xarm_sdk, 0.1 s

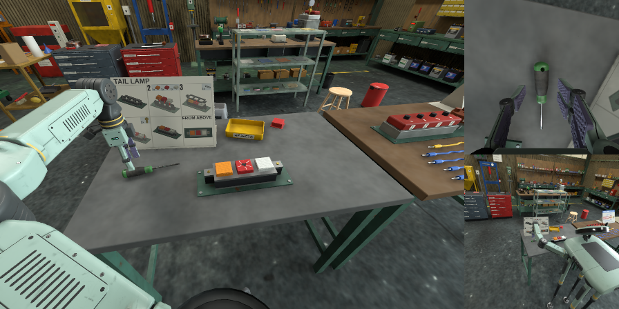R 751 293 72, 0 0 -100, 98 22 0, 58. Base. Head -7 40. Camera 240 -10 496, 76 -9 -64, -11 -99 0
arm.set_servo_cartesian([751.2, 292.5, 71.8, -179.9, -0.1, 102.6])
arm.set_gripper_position(409)
base.move(0.0, 0.0, 0.0)
head.move(-6.6, 40.1)

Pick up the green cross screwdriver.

arm.set_servo_cartesian([751.2, 293.0, 65.3, -179.9, -0.1, 102.6])
arm.set_gripper_position(381)
